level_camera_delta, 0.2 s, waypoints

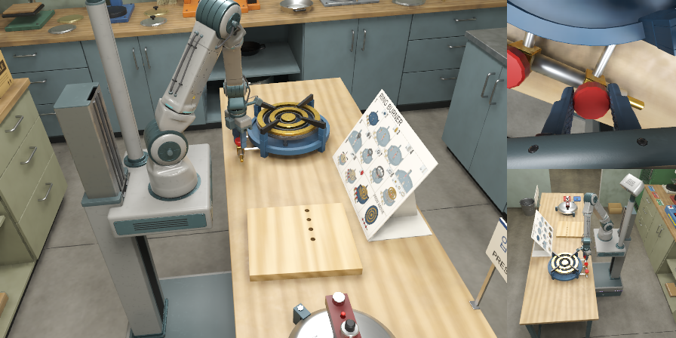R -92 864 1307, 0 100 0, 57 0 -82, 36. Base. Camera 922, -3 60 80, 100 5 0

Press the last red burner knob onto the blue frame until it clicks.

R500498500500499500514 B500500500
